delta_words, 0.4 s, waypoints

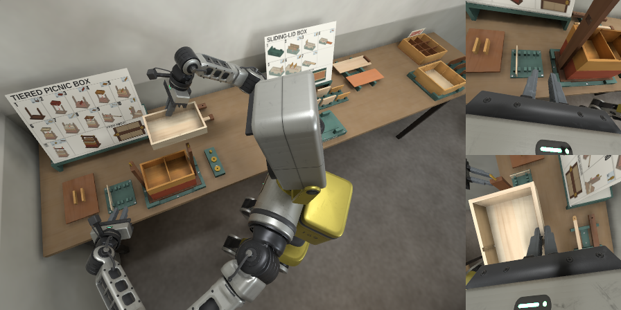R -192 630 521, -41 89 -18, -40 0 92, 7. L -359 831 216, -14 57 81, 99 0 17, 22. Base. Camera 958, 5 87 49, 100 -6 0

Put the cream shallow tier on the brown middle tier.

R left 52 down 22 near 83 tipaway 0 close 7 L right 0 B500500500
